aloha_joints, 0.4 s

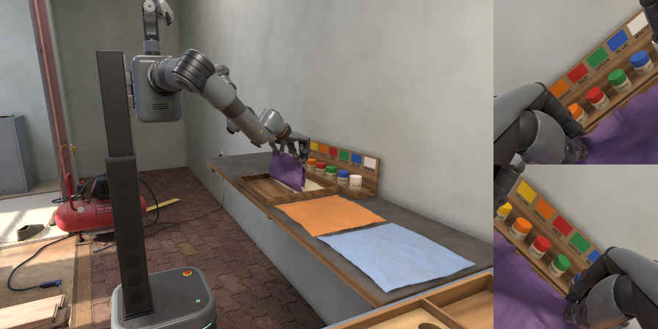R joints -1 94 -37 118 -2 -21 89, 526 -359 941, 27 0 -96, 96 13 27, 0, tips 17 40 124, 24 53 124, 6 50 126, -14 43 56. L joints 95 9 -110 93 35 -73 126, 530 -187 939, 27 -2 -96, -96 5 -27, 0, tips 16 -37 124, 24 -53 126, 6 -51 125, -14 -43 56. Torso joints 711. Base. Camera -104 -1340 1218, 37 90 -25, 92 -39 -1
[1.659, 0.154, -1.926, 1.618, 0.618, -1.275, 2.196, 0.00, 0.016, -0.037, 0.124, 0.024, -0.053, 0.126, 0.006, -0.051, 0.125, -0.014, -0.043, 0.056, -0.021, 1.644, -0.647, 2.058, -0.043, -0.360, 1.558, 0.00, 0.017, 0.040, 0.124, 0.024, 0.053, 0.124, 0.006, 0.050, 0.126, -0.014, 0.043, 0.056, 0.711, 0.000, 0.000, 0.000]

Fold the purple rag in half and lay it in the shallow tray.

[1.631, 0.126, -1.954, 1.597, 0.574, -1.287, 2.222, 0.00, 0.020, -0.061, 0.115, 0.023, -0.039, 0.120, 0.006, -0.042, 0.120, -0.013, -0.043, 0.056, -0.092, 1.581, -0.600, 2.030, -0.134, -0.355, 1.579, 0.00, 0.020, 0.061, 0.116, 0.023, 0.044, 0.121, 0.006, 0.039, 0.120, -0.013, 0.043, 0.056, 0.711, 0.000, 0.000, 0.000]
